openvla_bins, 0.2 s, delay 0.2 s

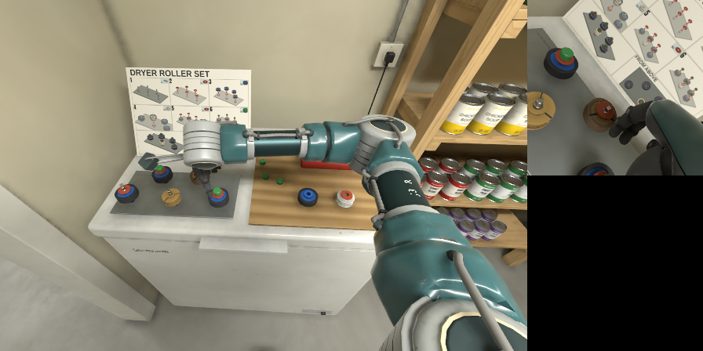R -152 15 601, 0 70 72, -32 -68 66, 62, tips 15 8 124, 23 85 125, 6 85 125, -10 40 66, -21 39 59. Base. Head -26 46. Camera 553, 0 -69 -72

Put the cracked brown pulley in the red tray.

94 134 133 128 128 128 163 128 130 128 128 127 128 128 127 128 128 128 128 128 128 128 128 128 128 128 128
